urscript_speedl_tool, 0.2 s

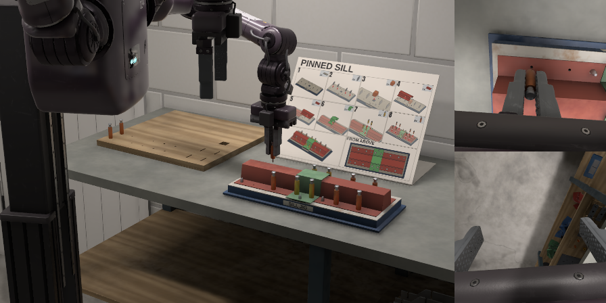R -24 312 1226, 0 100 0, 18 0 98, 110. L 115 653 1850, 0 100 1, 83 0 -55, 11. Base. Camera 746, 0 33 94, 100 1 0

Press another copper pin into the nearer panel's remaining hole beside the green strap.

speedl(in_tool([-0.001, -0.002, 0.001, 0.00, 0.00, 0.00]), a=5) # right
rq_move(0) # right
speedl(in_tool([-0.021, 0.178, 0.023, 0.00, 0.00, 0.00]), a=5) # left
rq_move(255) # left
set_base([0.000, 0.000, 0.00])
